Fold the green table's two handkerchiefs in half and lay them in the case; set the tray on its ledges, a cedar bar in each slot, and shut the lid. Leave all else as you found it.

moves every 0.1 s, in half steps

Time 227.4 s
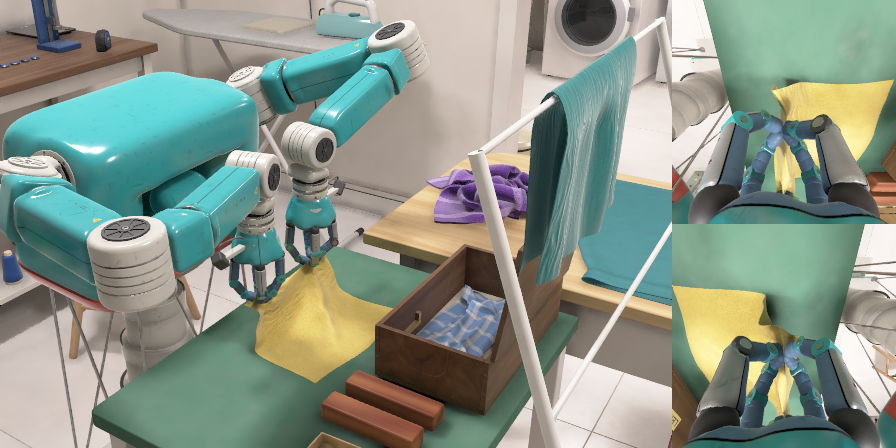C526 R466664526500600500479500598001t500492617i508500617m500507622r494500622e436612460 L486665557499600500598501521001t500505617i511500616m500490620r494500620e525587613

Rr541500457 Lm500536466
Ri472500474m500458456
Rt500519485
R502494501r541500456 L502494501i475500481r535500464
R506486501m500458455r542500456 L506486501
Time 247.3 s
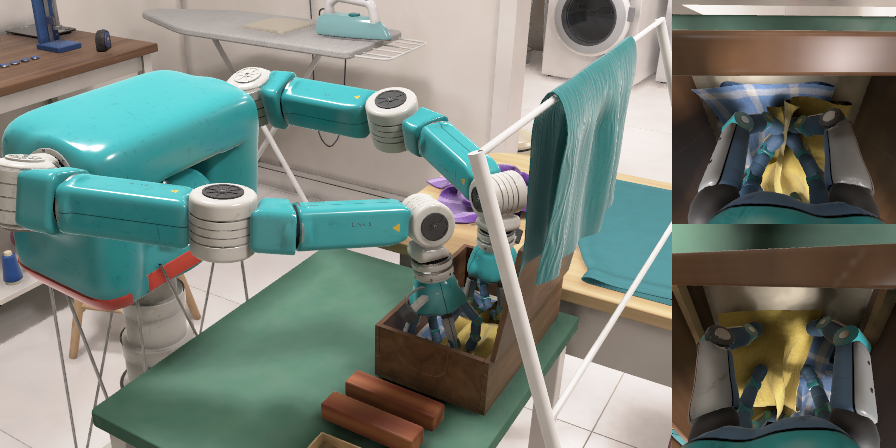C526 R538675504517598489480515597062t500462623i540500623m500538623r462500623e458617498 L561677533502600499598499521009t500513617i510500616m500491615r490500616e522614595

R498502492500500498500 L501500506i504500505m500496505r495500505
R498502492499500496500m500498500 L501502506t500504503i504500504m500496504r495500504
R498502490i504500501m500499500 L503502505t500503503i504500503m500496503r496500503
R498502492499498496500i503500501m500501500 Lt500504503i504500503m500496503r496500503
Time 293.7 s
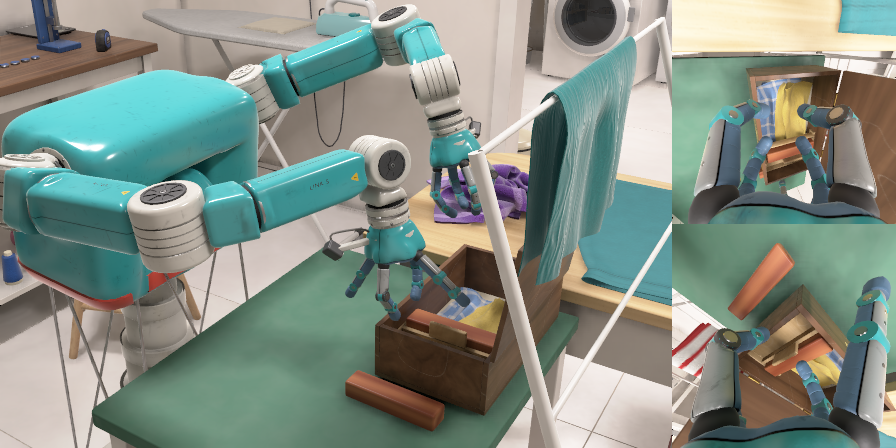C526 R521649496519598489553499585046t500470623i592500612m500530623r405500609e446606473 L552636551528594480594477523044t500529623i529500623m500471623r471500623e527584633

Ri504500497r499500499
hold
hold
R492498492503502497500
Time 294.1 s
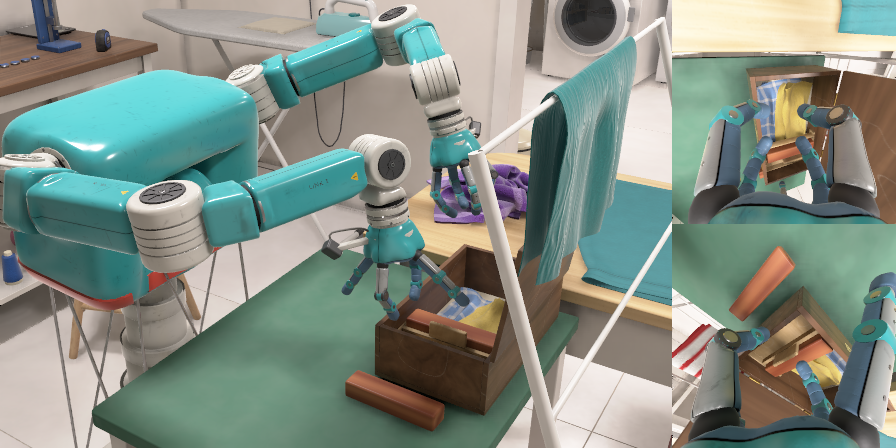C526 R521649496519598489553499585046t500470623i596500609m500530623r404500609e446606472 L552636551528594480594477523044t500529623i529500623m500471623r471500623e527584633

R484496477507502496500
R472498460513504493500
R462500447518504489500
R456508447518504489500e432516432
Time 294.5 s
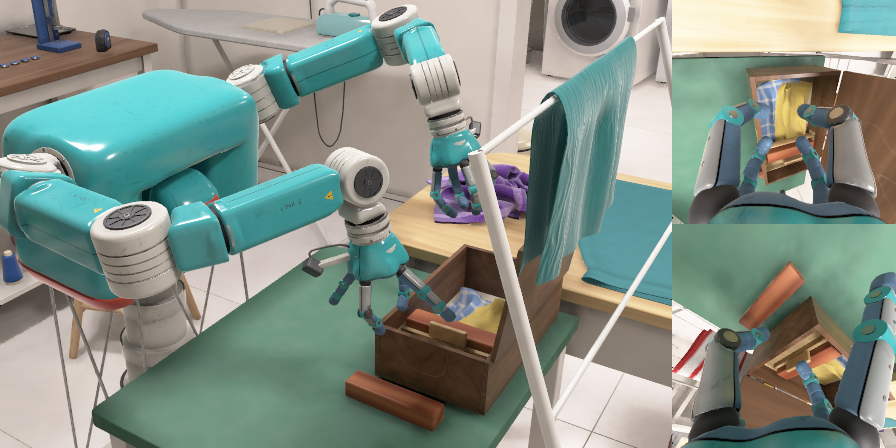C526 R515649487525597499555487583046t500470623i596500609m500530623r404500609e437609462 L552636551528594480594477523044t500529623i529500623m500471623r471500623e527584633

R452518456516504490500e434522440
R452532479513502493500e441530453
R456546496507502496500
R464546511
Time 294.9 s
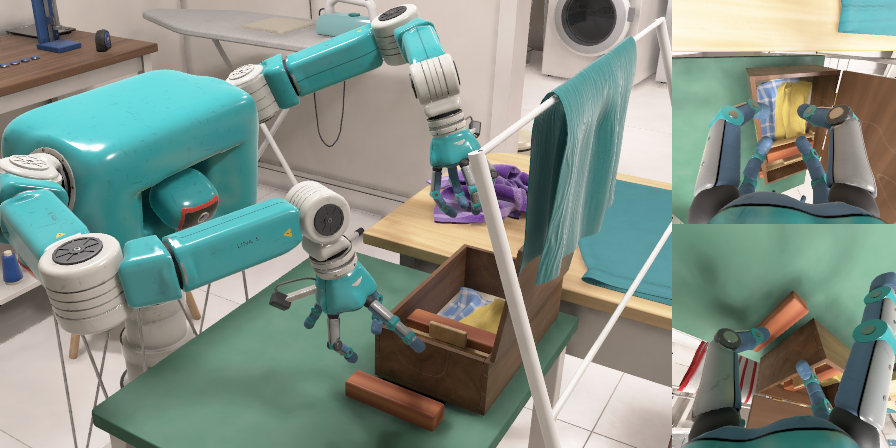C526 R505657483529595506555478580046t500470623i596500609m500530623r404500609e425614452 L552636551528594480594477523044t500529623i529500623m500471623r471500623e527584633

R469544518
R479532515
R486520512
R491508506
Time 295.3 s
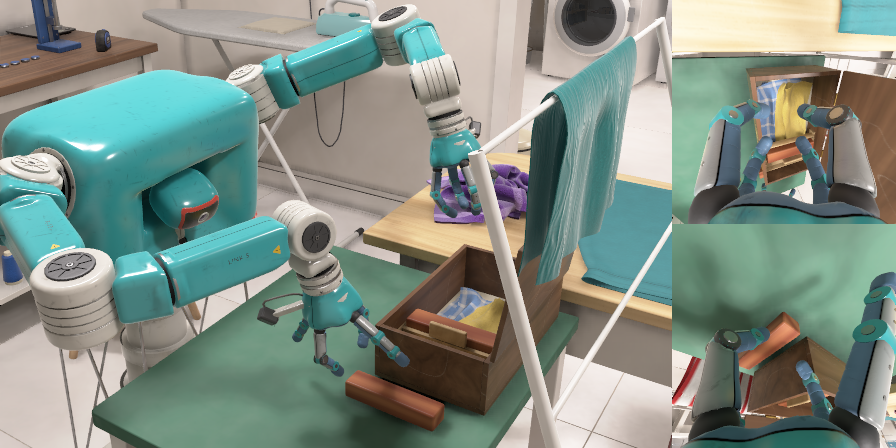C526 R502664486529596506556478580046t500470623i596500609m500530623r404500609e422619450 L552636551528594480594477523044t500529623i529500623m500471623r471500623e527584633

hold
hold
hold
R502502500502498500500
R504510501
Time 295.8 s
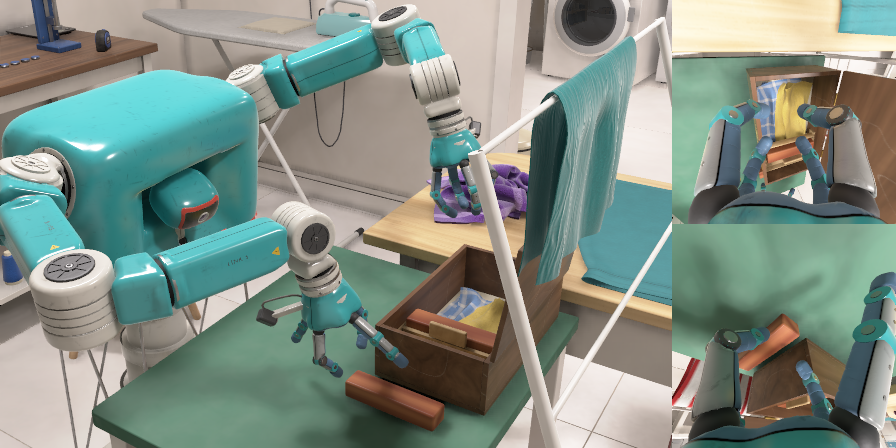C526 R502665486529595506555478581046t500470623i596500609m500530623r404500609e421619450 L552636551528594480594477523044t500529623i529500623m500471623r471500623e527584633

R506520501500498500500
R509526502
R511530502500498498500
R511530502
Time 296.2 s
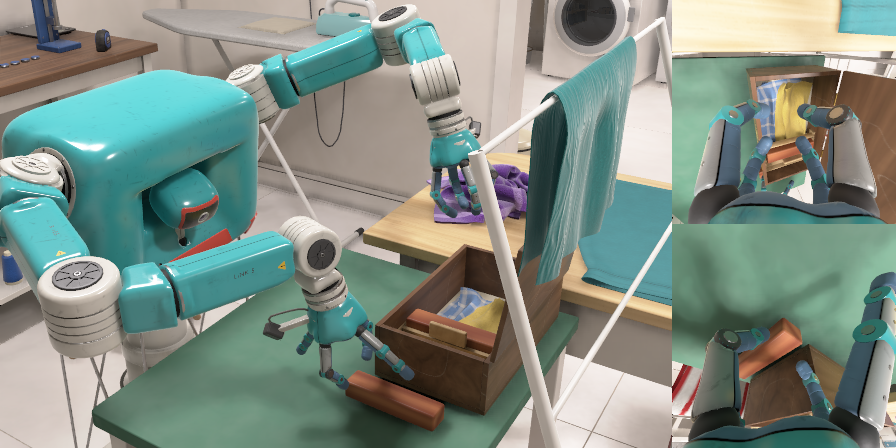C526 R504671486529595507554478581046t500470623i596500609m500530623r404500609e423622451 L552636551528594480594477523044t500529623i529500623m500471623r471500623e527584633

R509526502
R507520502
R502514501
R500508502
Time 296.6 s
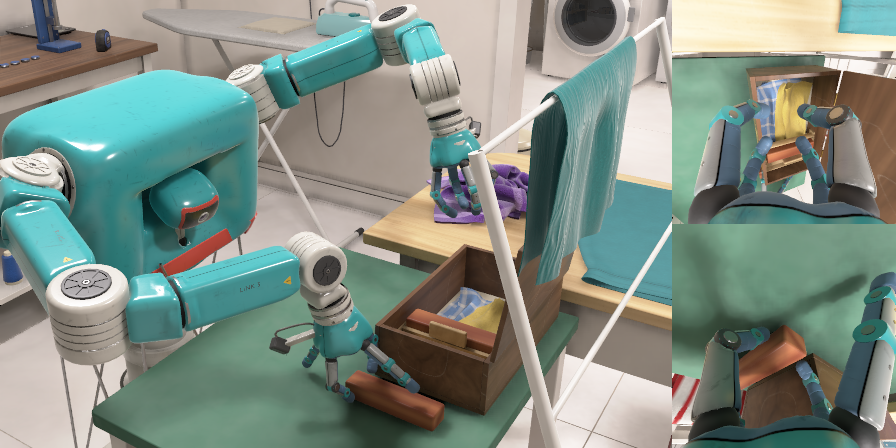C526 R505676486529595507554478581046t500470623i596500609m500530623r404500609e424625452 L552636551528594480594477523044t500529623i529500623m500471623r471500623e527584633

hold
hold
hold
Rt500505500m500492500
Rm500490500
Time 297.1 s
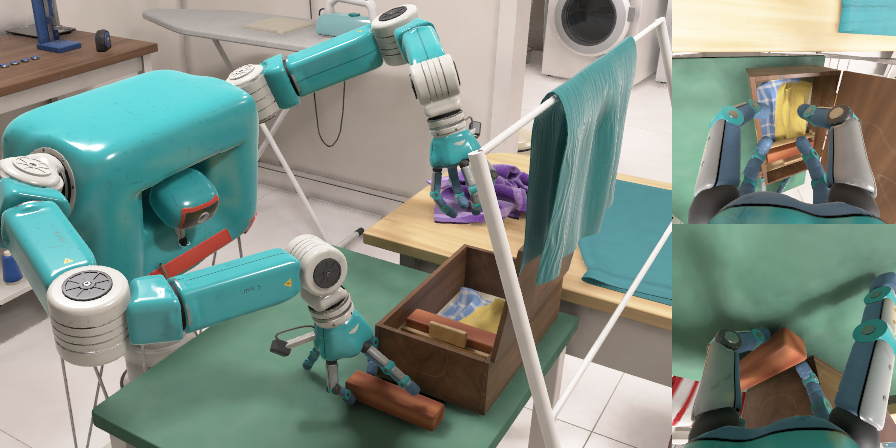C526 R506676486530595507554478581044t500471623i596500609m500529623r404500609e424626452 L552636551528594480594477523044t500529623i529500623m500471623r471500623e527584633

Rt500505500m500495500
Rt500505500m500495500
Rt500507497m500490496
Rt500519490i497500503m500471484r503500503
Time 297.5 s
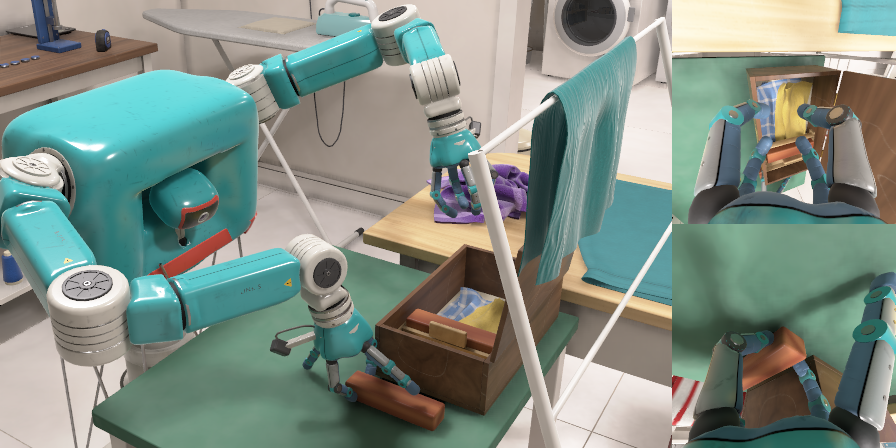C526 R506676486530595507554478581033t500476623i596500609m500523623r404500609e424626452 L552636551528594480594477523044t500529623i529500623m500471623r471500623e527584633

Rt500530480i495500504m500458467r505500504
Rt500532478i495500504m500457463r505500504
Rt500532478i495500504r505500504
Ri495500504r505500504
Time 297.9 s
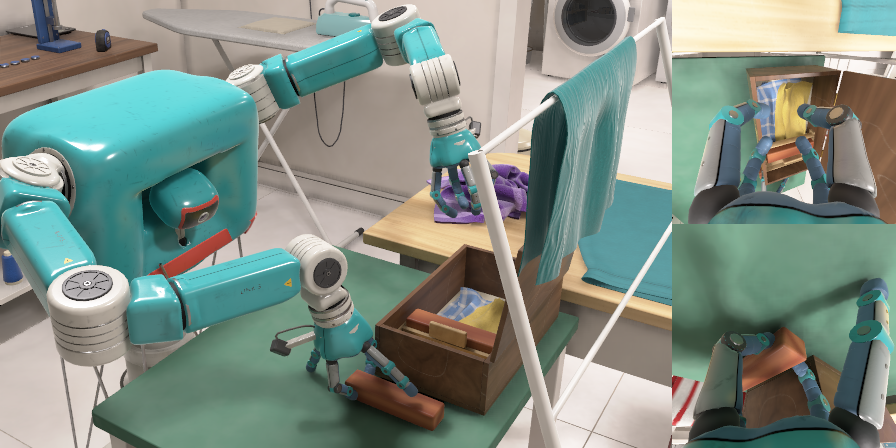C526 R506676486530595507554478581029t500478622i591500613m500521622r409500613e424626452 L552636551528594480594477523044t500529623i529500623m500471623r471500623e527584633

Ri495500504m500457463r505500504
Ri494500504r506500504
R498492500
R498484500
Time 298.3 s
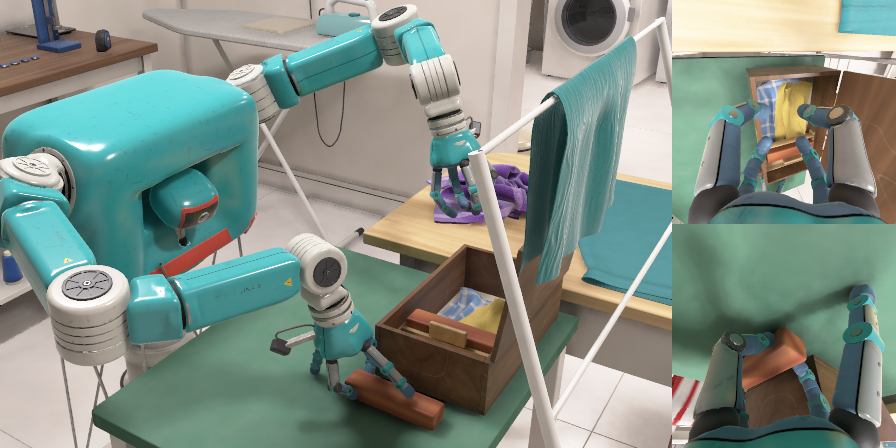C526 R506676486530595507554478581029t500478622i584500618m500521622r416500618e424626452 L552636551528594480594477523044t500529623i529500623m500471623r471500623e527584633

R500468500i496500502r503500502
R504452499500498498500i496500502r504500502
R510438498497498497500i495500502
R516422496497498495500i495500502
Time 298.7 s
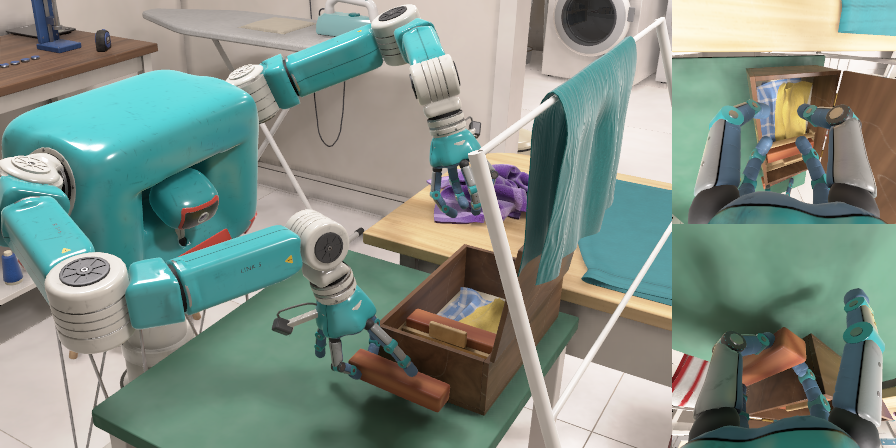C526 R507665486531595506552478582029t500478622i579500620m500521622r420500620e425621452 L552636551528594480594477523044t500529623i529500623m500471623r471500623e527584633

R521420503497498495500i495500502r503500501
R530424511496498493500e527458516
R537440526496498493500r503500501e535464524
R542460539497500495500r503500501
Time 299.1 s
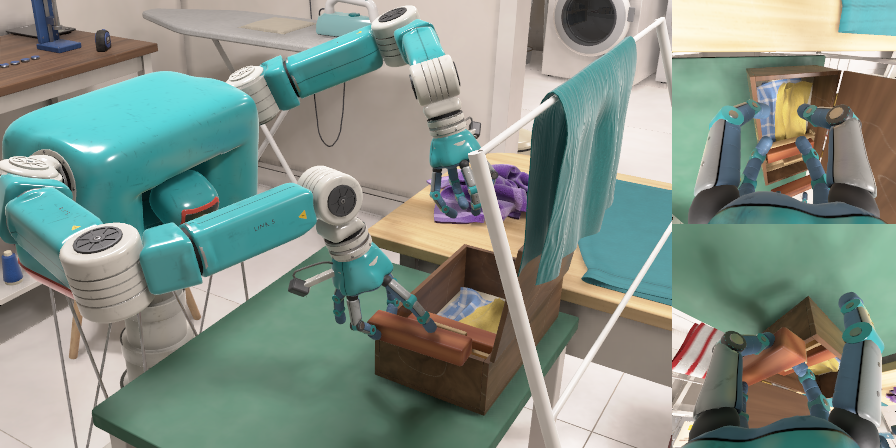C526 R515651489535593504550477583029t500478622i576500621m500521622r423500621e430613455 L552636551528594480594477523044t500529623i529500623m500471623r471500623e527584633

R540482548
R535498551500500498500
R527504543
R518504531500500498500
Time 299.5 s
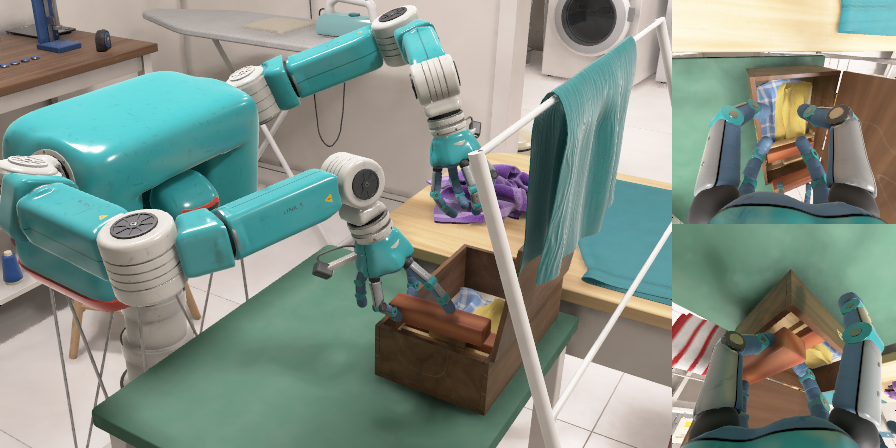C526 R522651499536593504550477583029t500478622i576500621m500521622r425500622e438612463 L552636551528594480594477523044t500529623i529500623m500471623r471500623e527584633

R509502518
hold
hold
R498496500
hold
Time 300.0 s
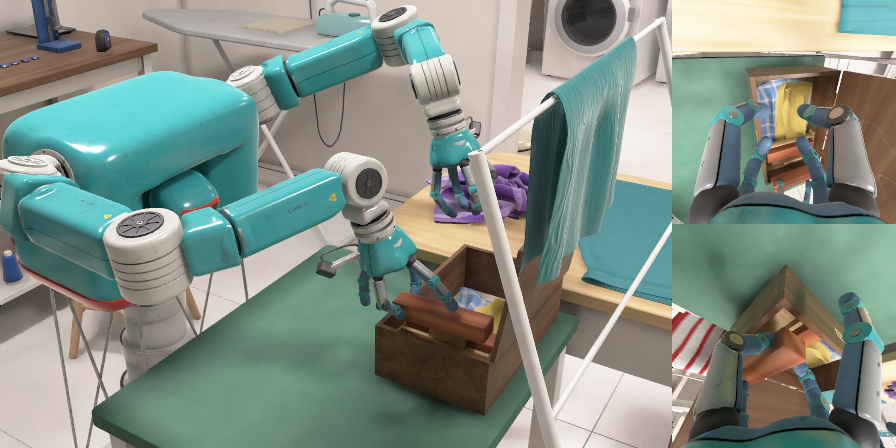C526 R523651500536593504550477583029t500478622i576500621m500521622r425500622e440612465 L552636551528594480594477523044t500529623i529500623m500471623r471500623e527584633

R500494500502500501500
R500494500503500505500
R500494500507502513500
R501496498513504519500
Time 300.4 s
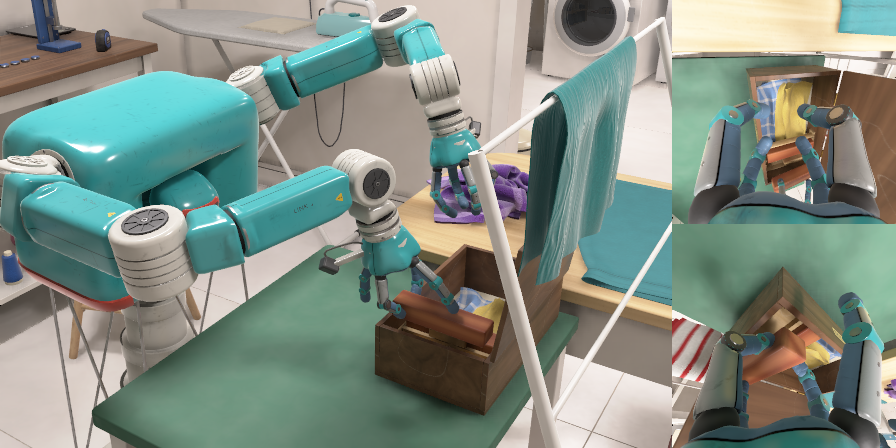C526 R523651500530595508553477582029t500478622i576500621m500521622r425500622e441612466 L552636551528594480594477523044t500529623i529500623m500471623r471500623e527584633

R505502497514502523500
R505510497513502521500
R504516499510500514500
R502520500506500509500
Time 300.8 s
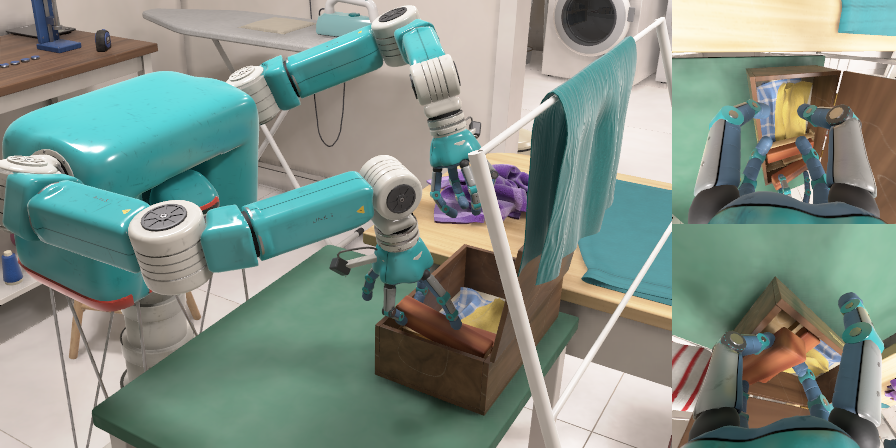C526 R524654500517597516556477580029t500478622i576500621m500521622r425500622e446613472 L552636551528594480594477523044t500529623i529500623m500471623r471500623e527584633

R500516500
R498510500
R498504500500500500500
hold
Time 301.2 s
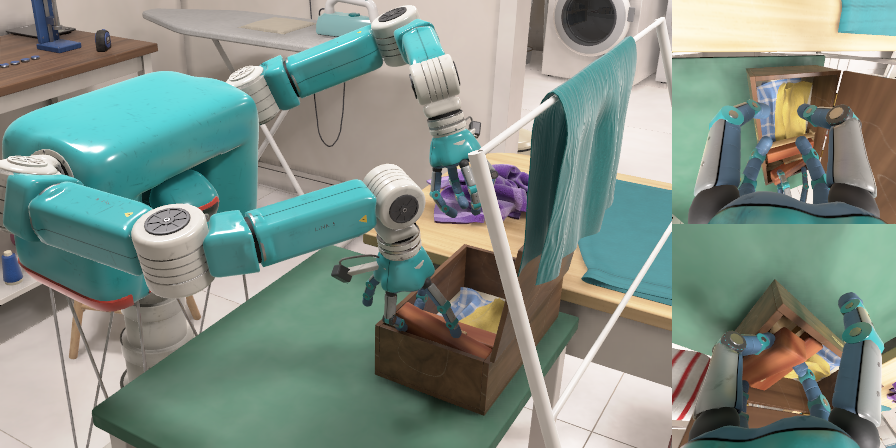C526 R524657500515597517557477579029t500478622i576500621m500521622r425500622e446615472 L552636551528594480594477523044t500529623i529500623m500471623r471500623e527584633

hold
hold
hold
Rt500524486m500464475
Rt500509496m500486494
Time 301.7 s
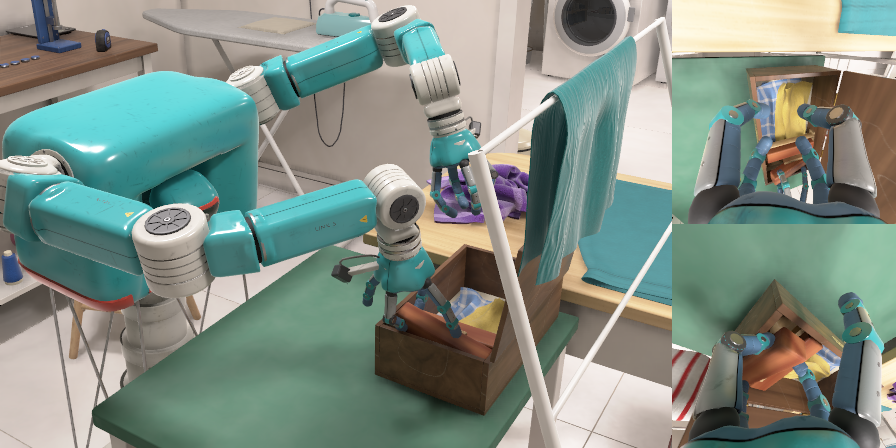C526 R524657500515597517557477579029t500478622i576500621m500521622r425500622e446615472 L552636551528594480594477523044t500529623i529500623m500471623r471500623e527584633

Rt500499500m500501500
Rt500498500m500502500
R498498500t500496500m500502500
Rt500495500m500502499
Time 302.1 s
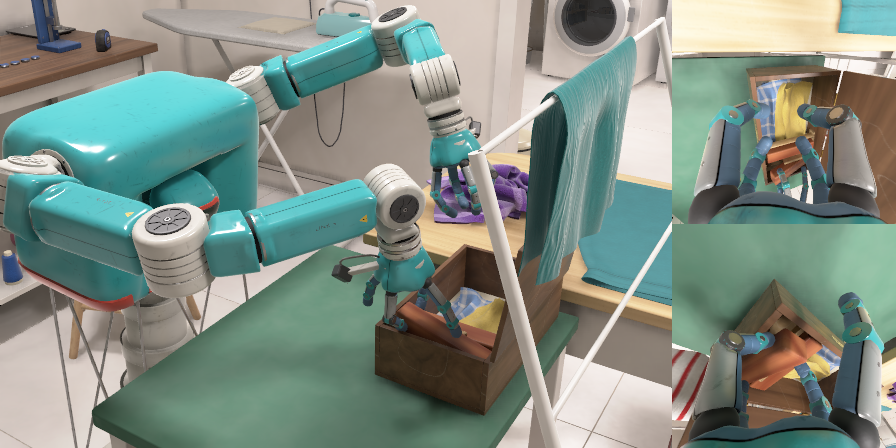C526 R524657500515597517557477579035t500477621i576500621m500526623r425500622e446615473 L552636551528594480594477523044t500529623i529500623m500471623r471500623e527584633

Rt500491501i509500495m500505499r491500495
Rt500489502i514500492m500505499r486500492
Rt500488503m500504500
Rt500487503i513500492r487500492
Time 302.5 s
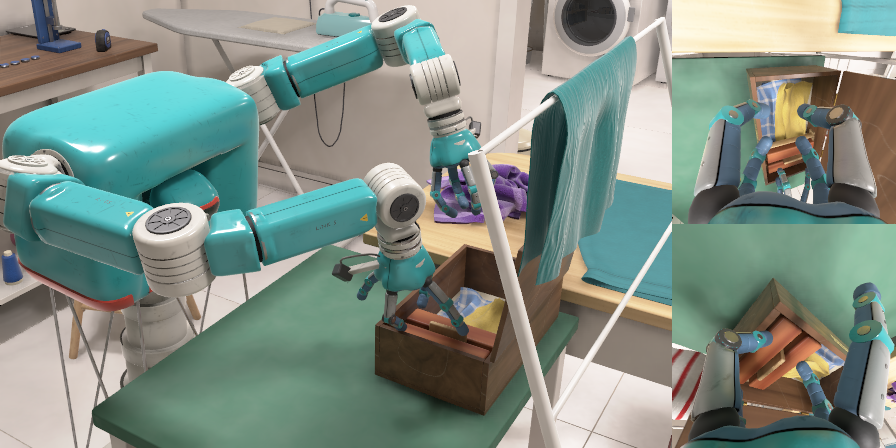C526 R524656500516597517556477579041t500475621i587500616m500530622r414500616e446615473 L552636551528594480594477523044t500529623i529500623m500471623r471500623e527584633

Rt500486503i509500494m500500501r491500494
R497498497t500485503i506500495r494500495
R498498499t500484503
R498496499t500484503i501500499r499500499
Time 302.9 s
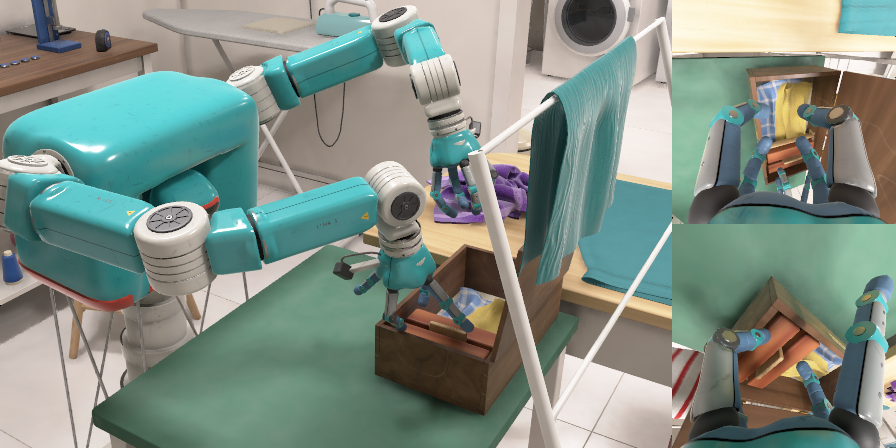C526 R525656501516597517556477579046t500471622i593500611m500530623r407500611e447615473 L552636551528594480594477523044t500529623i529500623m500471623r471500623e527584633

R497494497t500484503i502500498r497500497
R494488493494500501500i502500498r497500497
R489482488488500501500i503500497r497500497
R483478481479500499500t500487502
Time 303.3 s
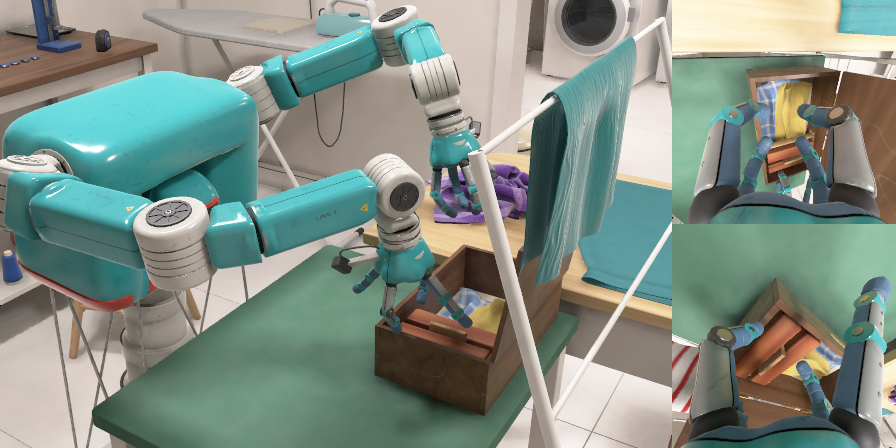C526 R523654499515598511556482581058t500459625i593500612m500530623r407500611e447613473 L552636551528594480594477523044t500529623i529500623m500471623r471500623e527584633

R483476480474498496500t500495501i503500497
R483474480472496496500t500510499
R481474480475496498500t500513499e487468489
R484480485481498498500t500511498
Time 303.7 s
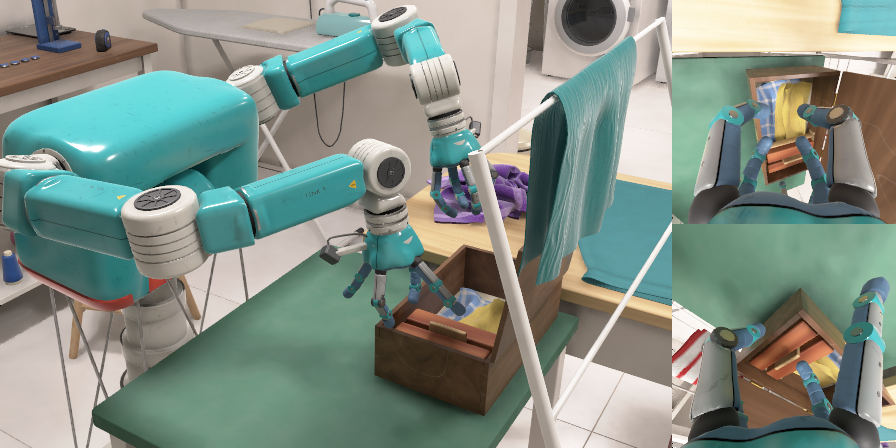C526 R520649495518598495554495584052t500464624i592500612m500530623r407500611e444607471 L552636551528594480594477524044t500529623i529500623m500471623r471500623e527584633

R490486492487500499500i506500495
R495494497494500499500t500502499
Ri503500497
Ri502500498
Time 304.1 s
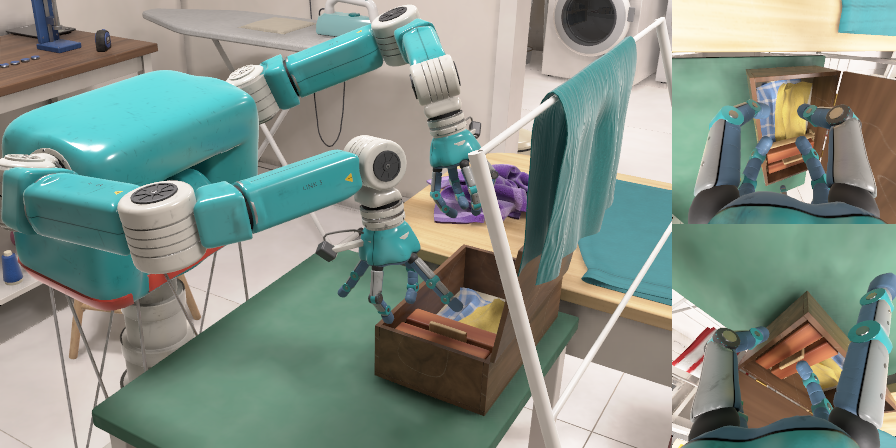C526 R519648493518598489554499584047t500469623i595500610m500530623r407500611e444605470 L552636551528594480594477523044t500529623i529500623m500471623r471500623e527584633

hold
Ri503500497
hold
hold
Ri502500498
hold
R498498500
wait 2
R484494502 L500486492497500495500t500509500i509500500m500492500r491500500
R467488502 L502474481493500489500t500513500i513500500m500488500r487500500
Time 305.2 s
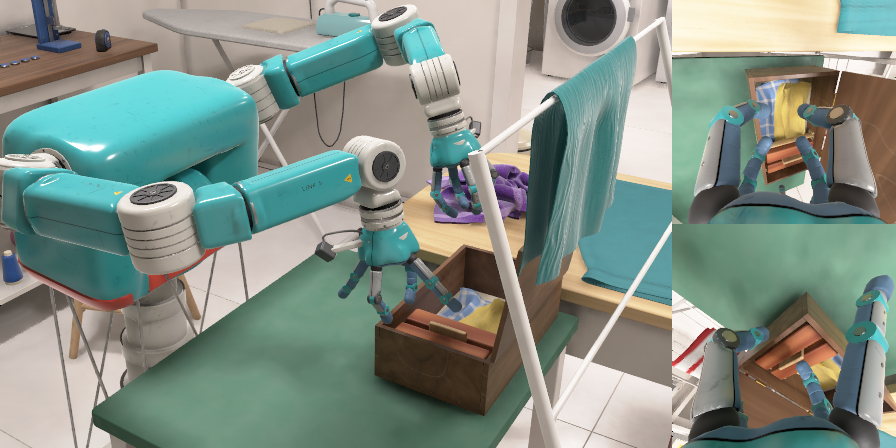C526 R518648494518598489554499584047t500469623i594500611m500530623r407500611e443605469 L552635550530593479594475524047t500530623i530500623m500470623r470500623e527584633

R446482499i502500498 L500456465489498482500
R427476497 L503440452486498475500m500493500
R415472498 L505430443483500471500r497500500e485472473
R409472498 L506428441480500470500e483470471
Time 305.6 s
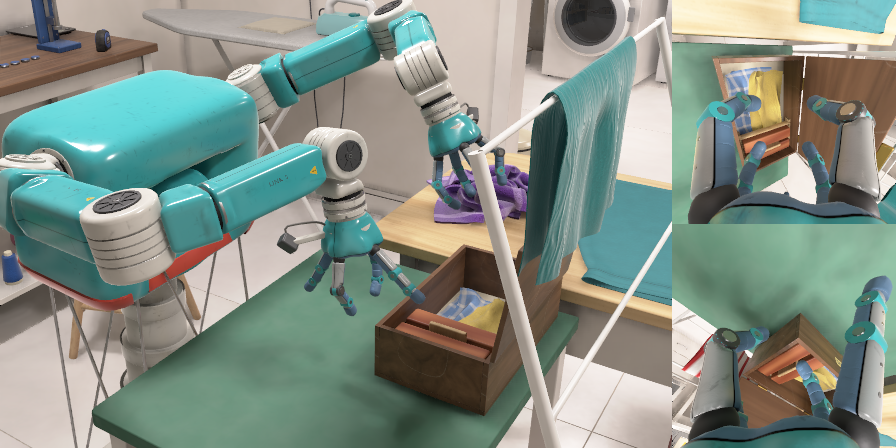C526 R504644493519598489554499584047t500469623i593500611m500530623r407500611e434603460 L553624540545585471589463527068t500541623i541500623m500460623r459500623e525579628

R407472498i502500498 L512434439480498470500
R409474498 L518442438484498475500
R415474498 L532458437489500482500
R419474499i502500498 L548472435493500489500
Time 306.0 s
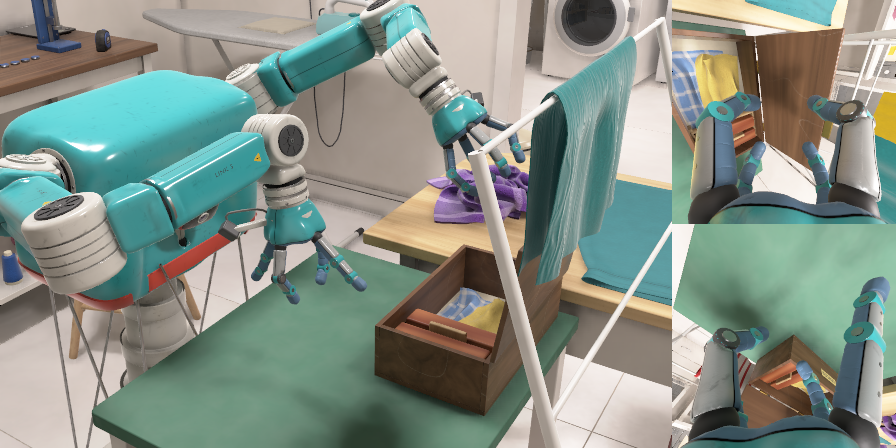C526 R485639492519598489554499584047t500469623i592500612m500530623r407500611e421601451 L559612526559571462580451533069t500541623i541500623m500459623r459500623e522576618

R438480501 L558484432
R461488501i502500498 L561492436
R482492500i502500498 L560500442
R494494499 L556504451
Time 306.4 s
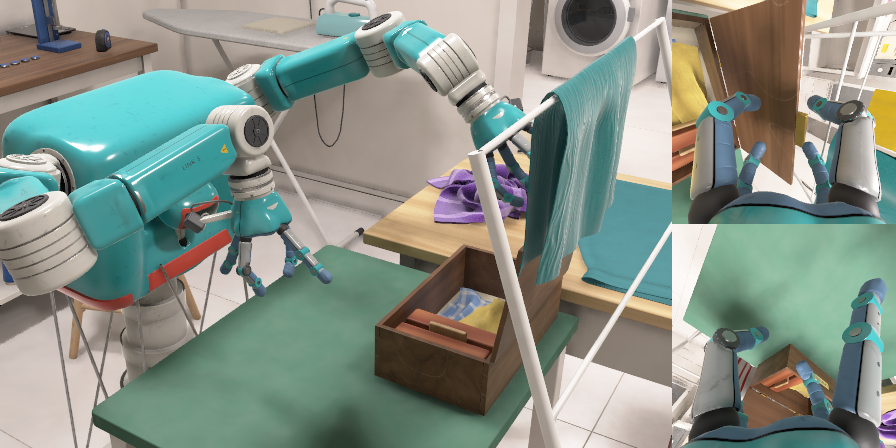C526 R475636492518598489554499584047t500469623i591500613m500530623r407500611e415599448 L570610514560570462580450534069t500541623i541500623m500459623r459500623e519582601

L541512467
L529522483
Ri504500497 L513528495498500499500
L499528502
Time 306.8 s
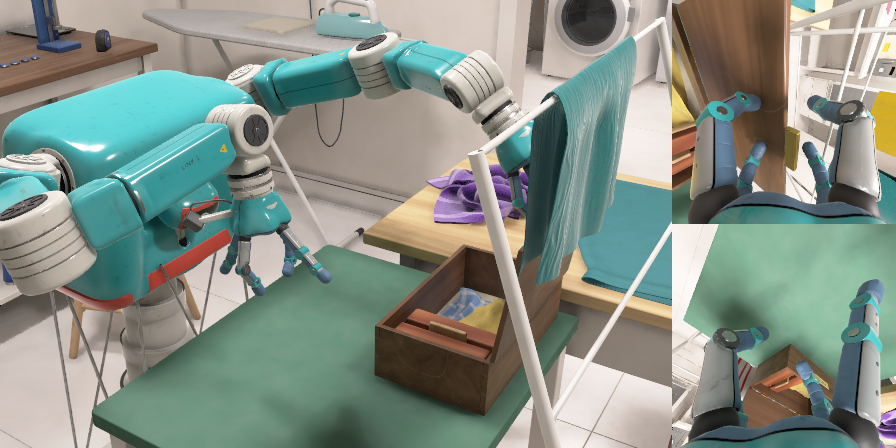C526 R475636492518598489554499584047t500469623i590500614m500530623r407500611e415599448 L579616507560570461580450534069t500541623i541500623m500459623r459500623e516588593

R499498502 L484518510
Ri503500497 L474508519
Ri503500497 L460500528500500498500
Ri503500497 L447496536
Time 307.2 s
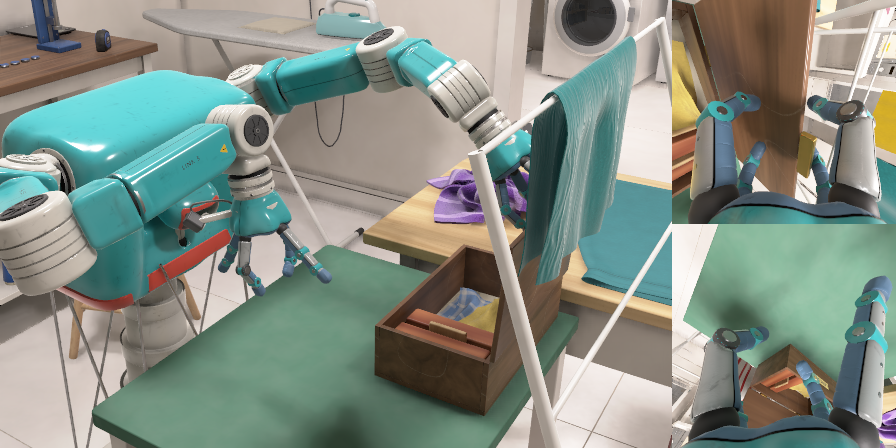C526 R475636492518598489554499584047t500469623i593500612m500530623r407500611e415599448 L573619511561569461579449534069t500541623i541500623m500459623r457500623e520586601

Ri502500498 L438494542500500498500
L430496544r502500500e506464558
L427502547500500498500
Ri504500496 L425508547500500498500r501500500
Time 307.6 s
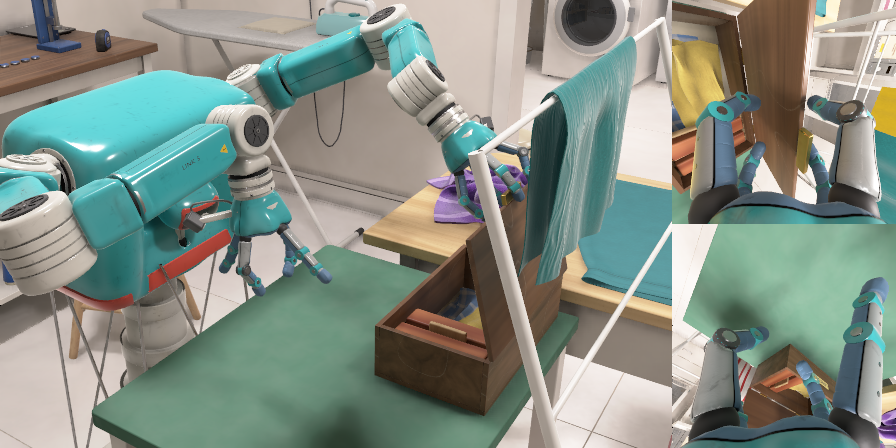C526 R475636492518598489554499584047t500469623i592500612m500530623r407500611e415599448 L559619520562567460578448535069t500541623i541500623m500459623r459500623e522579613

L428524544500500498500
L434542541498500499500
L441558537
L448566533500500498500
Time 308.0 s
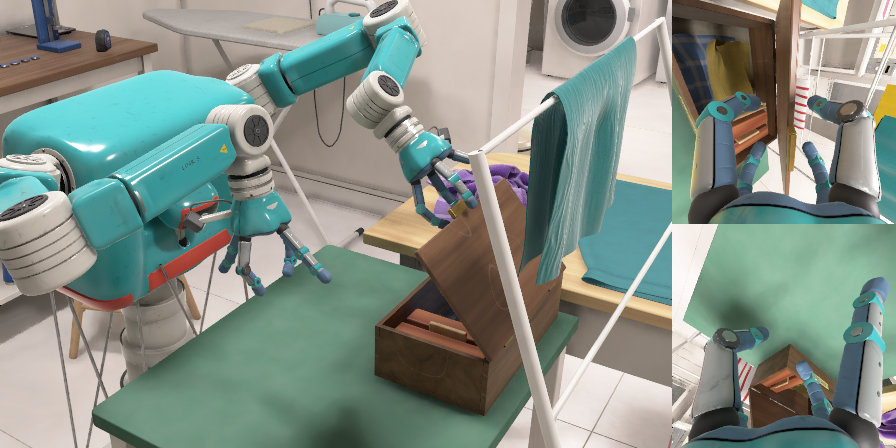C526 R475636492518598489554499584047t500469623i592500612m500530623r407500611e415599448 L545627529563566459577448536069t500541623i541500623m500459623r459500623e524579620

L457570527e508518498
L466568521500500498500
L475562514
L480556511
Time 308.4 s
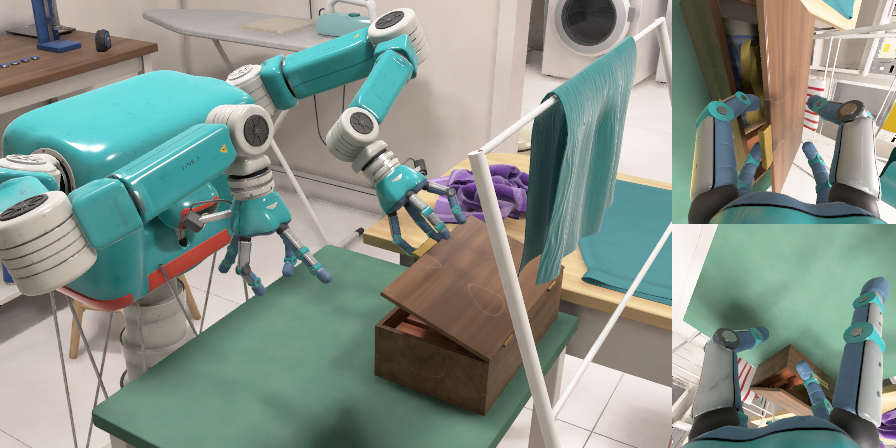C526 R475636492518598489554499584047t500469623i592500612m500530623r407500611e415599448 L537643533564565459577447536069t500541623i541500623m500458623r459500623e526584619

L487542507
L491530504498502499500
L495522503
L498516500500500500500e501506494
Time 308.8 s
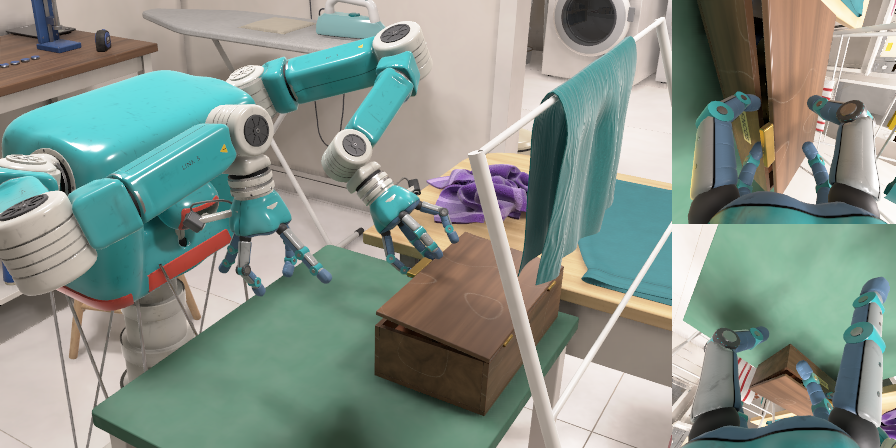C526 R475636492518598489554499584047t500469623i592500612m500530623r407500611e415599448 L536650534564564458577446536070t500541623i541500623m500458623r459500623e527589618

L498510500
L498504500
L499502502
L498502500
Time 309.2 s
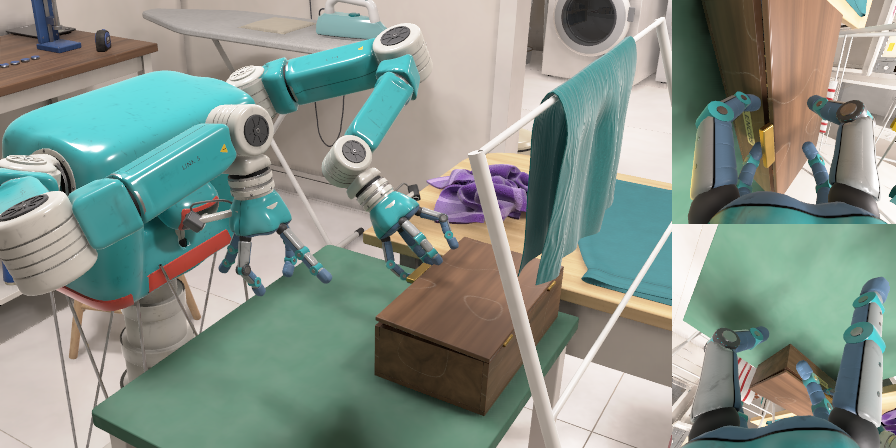C526 R475636492518598489554499584047t500469623i592500612m500530623r407500611e415599448 L536653534564564459577446536070t500541623i541500623m500458623r459500623e527590617

L498502500
L498502500m500501499
L498500500
L498500500
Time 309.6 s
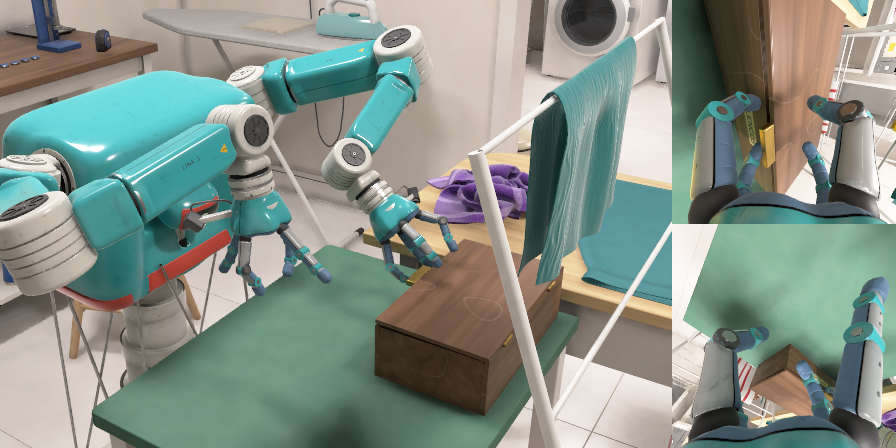C526 R475636492518598489554499584047t500469623i592500612m500530623r407500611e415599448 L535654534564564459577446536069t500541623i541500623m500459623r459500623e528591617

L499502502m500501500
L499502502
L499502502
L497502503
